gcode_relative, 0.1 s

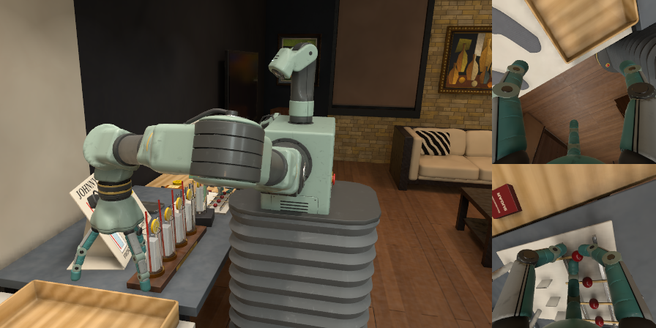R 441 -706 37, 17 -19 -97, -65 71 -26, 22, tips 0 -22 146, 15 8 148, -17 9 148. L 320 438 272, 0 0 -100, 0 -100 0, 142, tips 0 82 147, 71 -41 147, -71 -41 147. Base. Camera -65 1047 670, 21 -94 -26, -97 -22 1

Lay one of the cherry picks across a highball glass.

T1 G91 G1 X-0.1 Y0.1 Z2.1 A0.0 B0.0 C0.0 S19.3
